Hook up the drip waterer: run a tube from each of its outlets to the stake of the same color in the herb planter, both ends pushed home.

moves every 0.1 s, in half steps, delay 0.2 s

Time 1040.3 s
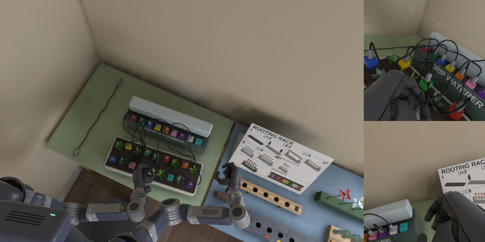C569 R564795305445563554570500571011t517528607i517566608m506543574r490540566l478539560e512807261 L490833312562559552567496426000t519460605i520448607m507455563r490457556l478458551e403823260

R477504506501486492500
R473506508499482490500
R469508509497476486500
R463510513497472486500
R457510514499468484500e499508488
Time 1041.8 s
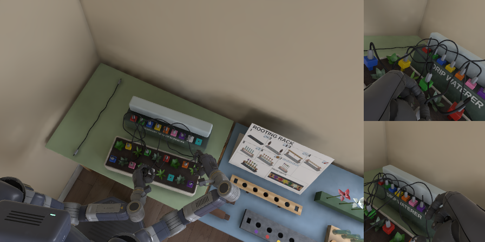C569 R535804313453588508496489599017t517524607i517570608m506543574r490540566l478539560e515811249 L490833312562559552567496426000t519460605i520448607m507455563r490457556l478458551e403823260

R453512512498468482500e519492484
R453510514498466482500e521486488
R453510514500466482500e523484490
R453512514499468484500e523482490
R451512512497468484500e525478492
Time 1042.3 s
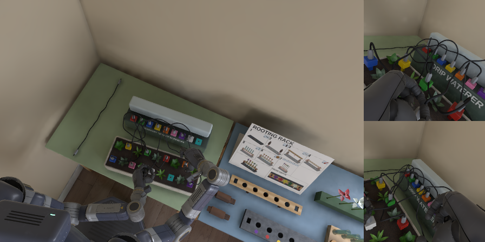C569 R524807316467594494467494594017t517524607i517570608m506543574r490540566l478539560e519809246 L490833312562559552567496426000t519460605i520448607m507455563r490457556l478458551e403823260

R451512512498466482500e528474498
R451514512498466482500e519478508
R453512512499468484500e508484519
R455512512499470484500
R457516508499472486500
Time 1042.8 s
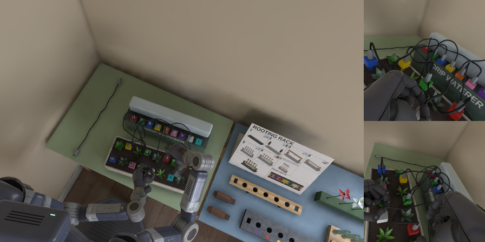C569 R512811318486598485438504579017t517524607i517570608m506543574r490540566l478539560e526803245 L490833312562559552567496426000t519460605i520448607m507455563r490457556l478458551e403823260

R463520505499476488500
R478534500499484492500
R488546495500492496500
R497544492500498498500
R499530494
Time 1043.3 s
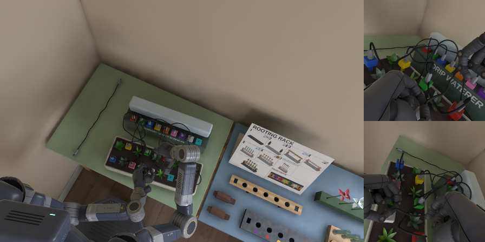C569 R504819319501598482424512563017t517524607i517570608m506543574r490540566l478539560e524804249 L490833312562559552567496426000t519460605i520448607m507455563r490457556l478458551e403823260

R498516498
hold
hold
hold
R497508494
R495518488
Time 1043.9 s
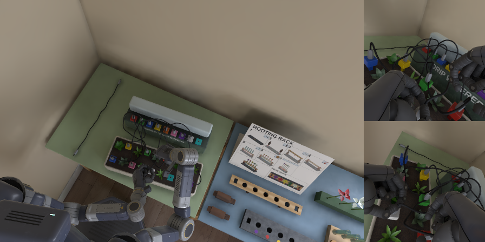C569 R504824319501598482424512564017t517524607i517570608m506543574r490540566l478539560e522806247 L490833312562559552567496426000t519460605i520448607m507455563r490457556l478458551e403823260

R493526485
R493528485
R495526490
R497520494
R498510498
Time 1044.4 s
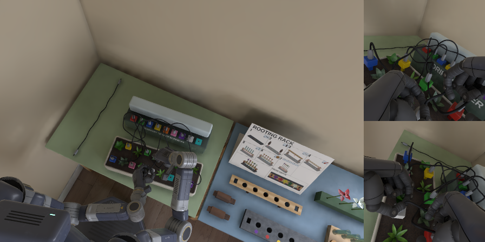C569 R503829316501598483424512564017t517524607i517570608m506543574r490540566l478539560e520809243 L490833312562559552567496426000t519460605i520448607m507455563r490457556l478458551e403823260

hold
hold
R498500500r500500501
hold
hold
R500502500
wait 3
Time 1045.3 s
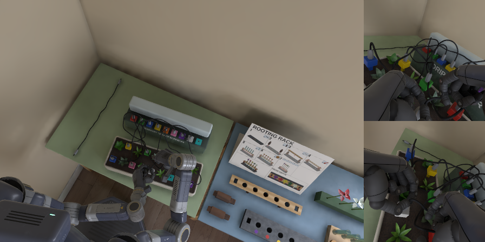C569 R503832315501598483424512564017t517524607i517570608m506543574r490540566l478539560e518811242 L490833312562559552567496426000t519460605i520448607m507455563r490457556l478458551e403823260

Rt500505500i500495500
hold
Ri500495500
Ri500495500
Ri500495500
Rt500502500i500495500
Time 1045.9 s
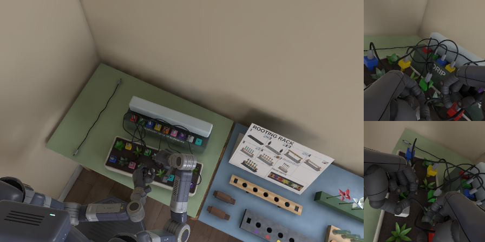C569 R503832315501598483424512564010t517529607i517565608m506543574r490540566l478539560e518811242 L490833312562559552567496426000t519460605i520448607m507455563r490457556l478458551e403823260

Rt501503500i501495500
Rt501504500i501495500
Rt500504500i501495500
Rt500503499i501495499
Rt499503499i500495499
